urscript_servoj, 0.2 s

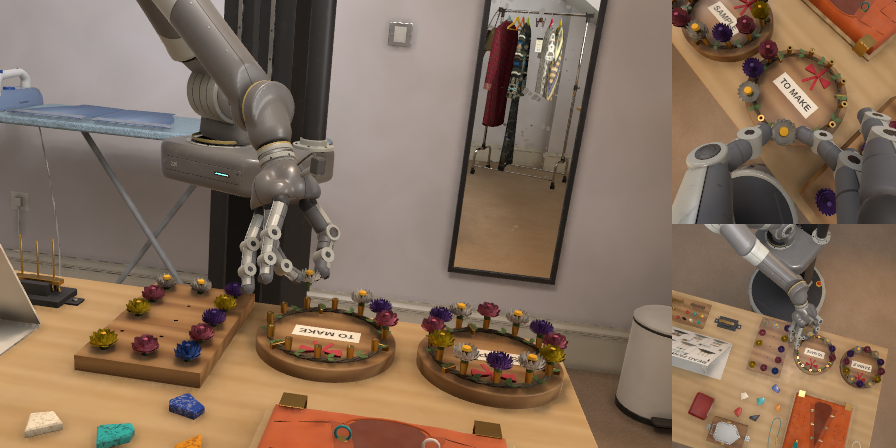R joints 13 40 71 142 69 -30 3, 323 398 93, 20 52 -83, 94 -34 2, 29, tips 0 -27 175, 30 99 175, 0 25 178, -30 95 176. Torso joints 706. Camera 1175 916 453, -84 -47 -28, -50 86 8
servoj([0.2320, 0.7033, 1.2374, 2.4814, 1.2002, -0.5229, 0.0467])
rq_move(206)
set_thumb([0.000, -0.027, 0.175])
set_index([0.030, 0.099, 0.175])
set_middle([0.000, 0.025, 0.178])
set_ring([-0.030, 0.095, 0.176])
set_torso([0.706])

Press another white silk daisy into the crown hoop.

servoj([0.2320, 0.7059, 1.2378, 2.4830, 1.1965, -0.5254, 0.0502])
rq_move(231)
set_thumb([0.000, -0.017, 0.172])
set_middle([0.000, 0.008, 0.172])
